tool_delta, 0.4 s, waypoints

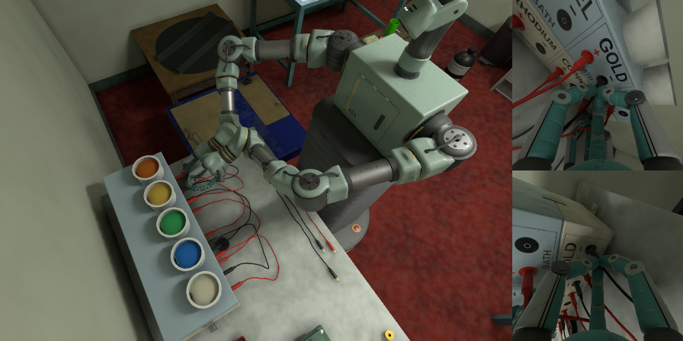R -248 945 498, -72 49 -49, 49 86 14, 2, tips 0 -7 144, 8 5 145, -9 5 145. L -199 852 409, -76 48 -44, -42 -88 -24, 2, tips 0 7 145, 9 -5 146, -9 -4 146. Base. Camera 1788, 2 88 48, 100 -2 0

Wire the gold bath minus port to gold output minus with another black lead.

R501485518501500500498t500501500i495497498m505497498 L504510516500500500498t500500500i493503497m506503497 B500500500
